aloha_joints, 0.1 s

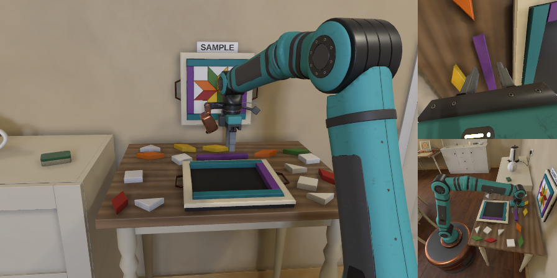R joints 7 16 91 0 73 -82, 804 -94 52, -1 0 -100, -96 26 1, 41. Base. Camera -121 414 424, 86 -39 -31, -41 -91 1
[0.126, 0.283, 1.587, 0.002, 1.273, -1.430, 0.38, 0.000, 0.000, 0.000]

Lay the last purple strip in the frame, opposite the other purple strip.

[0.121, 0.293, 1.577, 0.001, 1.265, -1.431, 0.38, 0.000, 0.000, 0.000]
